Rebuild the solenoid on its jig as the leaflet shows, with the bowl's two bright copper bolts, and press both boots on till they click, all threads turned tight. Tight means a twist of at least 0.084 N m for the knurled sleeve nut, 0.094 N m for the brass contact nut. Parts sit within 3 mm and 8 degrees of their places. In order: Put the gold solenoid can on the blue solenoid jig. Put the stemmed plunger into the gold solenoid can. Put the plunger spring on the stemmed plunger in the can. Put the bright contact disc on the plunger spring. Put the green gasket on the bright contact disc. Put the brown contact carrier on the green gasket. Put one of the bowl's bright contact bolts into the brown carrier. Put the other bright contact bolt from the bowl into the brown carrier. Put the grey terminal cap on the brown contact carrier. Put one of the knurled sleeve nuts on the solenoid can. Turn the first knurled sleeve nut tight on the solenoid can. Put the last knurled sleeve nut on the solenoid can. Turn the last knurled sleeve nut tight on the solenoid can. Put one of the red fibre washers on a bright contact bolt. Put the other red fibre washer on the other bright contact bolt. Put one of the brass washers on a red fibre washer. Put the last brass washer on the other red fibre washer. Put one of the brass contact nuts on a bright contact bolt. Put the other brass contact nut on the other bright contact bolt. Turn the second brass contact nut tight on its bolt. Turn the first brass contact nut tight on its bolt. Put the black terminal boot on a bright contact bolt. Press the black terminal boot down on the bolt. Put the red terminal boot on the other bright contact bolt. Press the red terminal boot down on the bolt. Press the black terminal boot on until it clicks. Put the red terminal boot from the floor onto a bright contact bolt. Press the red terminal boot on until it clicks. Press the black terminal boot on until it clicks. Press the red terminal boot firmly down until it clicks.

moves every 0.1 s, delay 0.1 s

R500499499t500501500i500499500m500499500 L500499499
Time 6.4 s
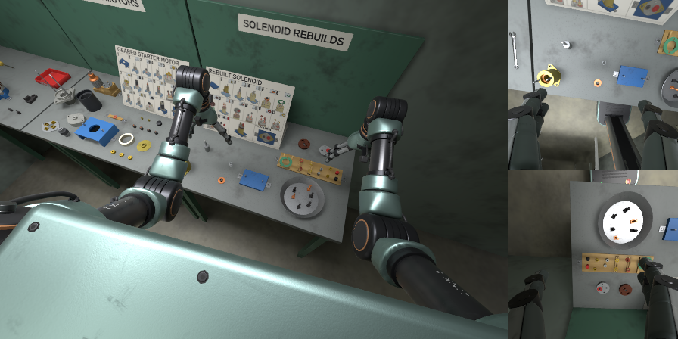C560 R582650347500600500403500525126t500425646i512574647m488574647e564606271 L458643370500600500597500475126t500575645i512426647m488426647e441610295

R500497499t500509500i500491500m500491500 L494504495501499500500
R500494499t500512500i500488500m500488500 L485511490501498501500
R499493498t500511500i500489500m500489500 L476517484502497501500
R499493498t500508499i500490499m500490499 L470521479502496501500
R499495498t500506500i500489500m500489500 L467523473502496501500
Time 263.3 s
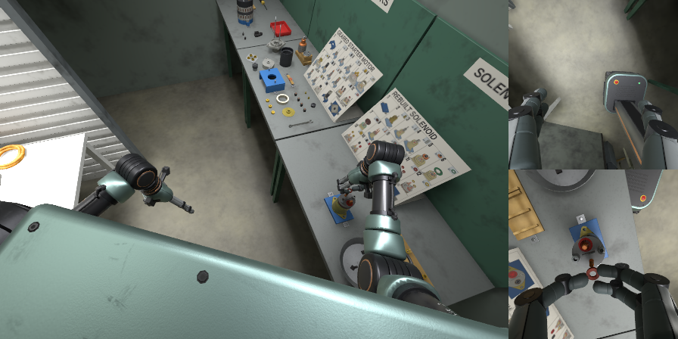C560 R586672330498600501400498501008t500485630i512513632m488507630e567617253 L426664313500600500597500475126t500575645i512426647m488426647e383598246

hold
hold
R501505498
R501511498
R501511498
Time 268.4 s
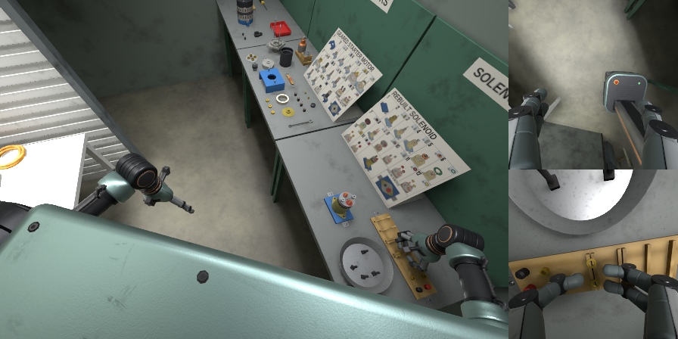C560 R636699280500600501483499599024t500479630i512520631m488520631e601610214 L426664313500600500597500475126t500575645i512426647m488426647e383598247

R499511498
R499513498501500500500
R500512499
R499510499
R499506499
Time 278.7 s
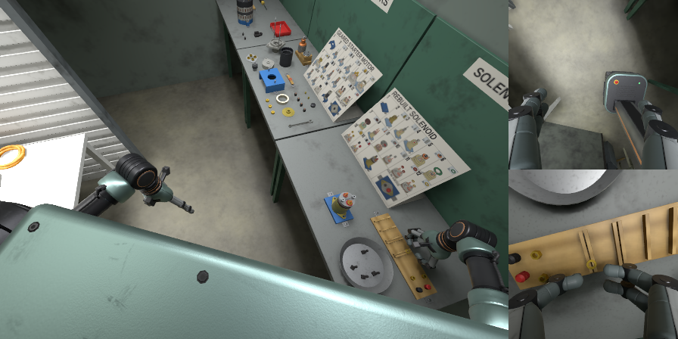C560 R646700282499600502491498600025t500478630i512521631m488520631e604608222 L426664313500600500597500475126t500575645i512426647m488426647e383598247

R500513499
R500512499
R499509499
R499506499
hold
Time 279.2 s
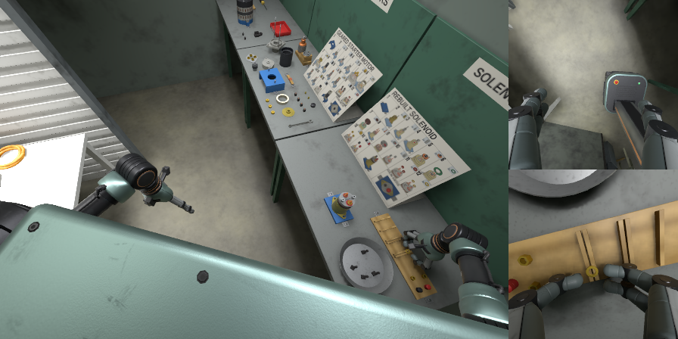C560 R645706282499600502491498600025t500478630i512521631m488520631e602609226 L426664313500600500597500475126t500575645i512426647m488426647e383598246

R500500499
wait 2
Rt500505500i500495500m500496500
Rt500506500m500495500
Ri500494500m500495500
Rt500503500i500494500m500495500
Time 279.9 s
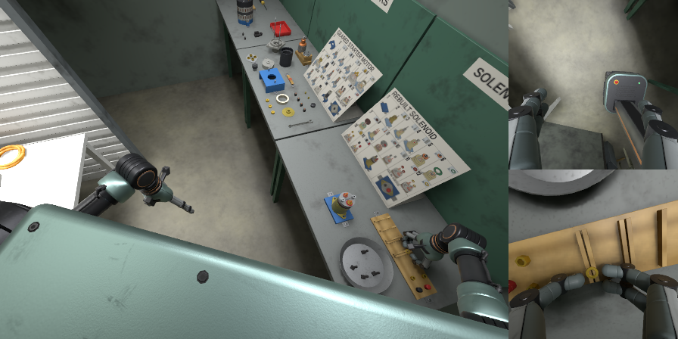C560 R646706282499600502491498600019t500482630i512518631m488518631e602609226 L426664313500600500597500475126t500575645i512426647m488426647e383598246

Rt500502500i500494500m500495500
Rt500503500i500494500m500495500
Rt500503500i500494500m500499500
Rt500499499i500499499m500499499
Rt500501498i500499498m500497498
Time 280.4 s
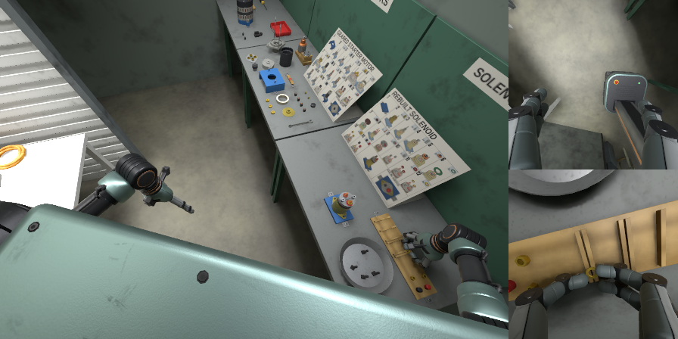C560 R646706282499600502491498600009t500485630i512510632m488513631e602609226 L426664313500600500597500475126t500575645i512426647m488426647e383598246

hold
Rt500503499i500498499m500496499
hold
Ri500497499
hold
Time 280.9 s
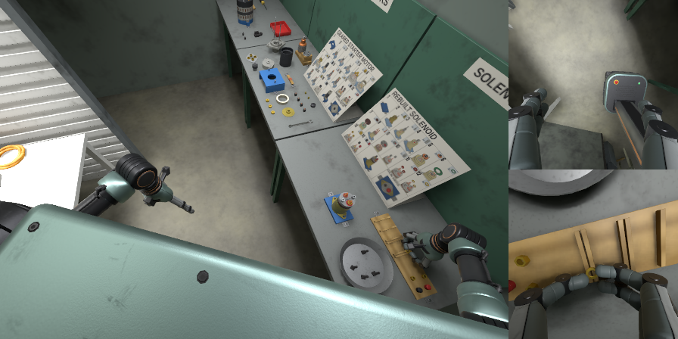C560 R646706282499600502491498600009t500486629i512511631m488512631e602609226 L426664313500600500597500475126t500575645i512426647m488426647e383598246

Rt500501499
R500499498
R499494498
R496488501
R485482512501503500500
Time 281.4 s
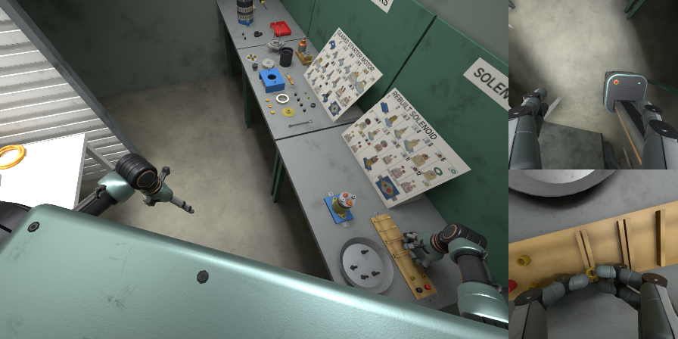C560 R645704282499600502491498600008t500485629i512510631m488510630e603609224 L426664313500600500597500475126t500575645i512426647m488426647e383598246

R472480521501507500500
R463478528500509500500
R459477532500510500500
R459476533500510500500
R459476532500509500500
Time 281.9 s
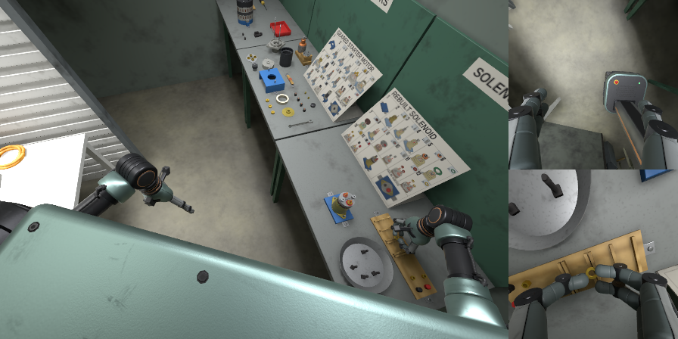C560 R628693296500600503505497600007t500485629i512510631m488509630e595614226 L426664313500600500597500475126t500575645i512426647m488426647e383598247

R458475533500510500500
R459476532500510500500
R458476532500510501500
R458476532500510501500
R460476532500509500500
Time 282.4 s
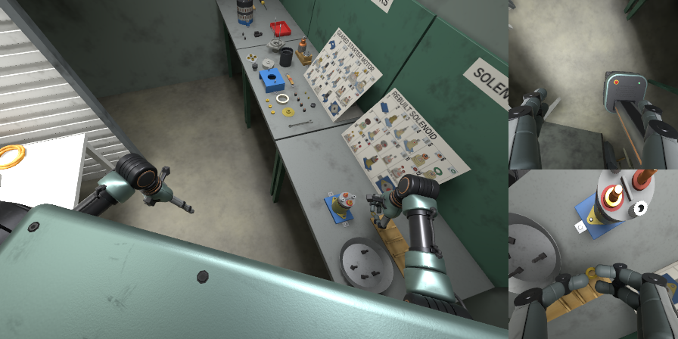C560 R605680314500600502524498597007t500485629i512510631m488509630e579619239 L426664313500600500597500475126t500575645i512426647m488426647e383598246

R463478529500508500500
R469482524500507500500
R476486518500506500500
R486495510500504501500
R495502503
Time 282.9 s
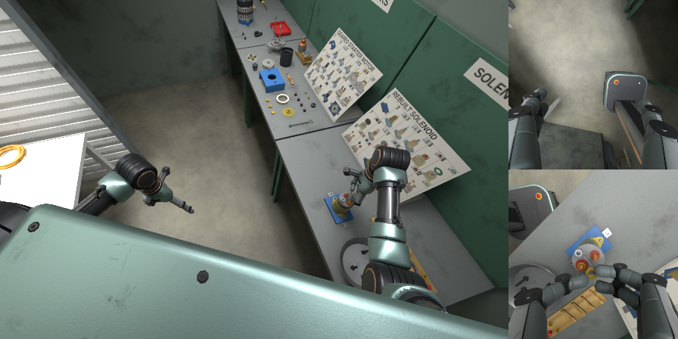C560 R588671328501600502537498593007t500485629i512510631m488509630e568618250 L426664313500600500597500475126t500575645i512426647m488426647e383598246

R499503500
R500501499501500500500
hold
hold
hold
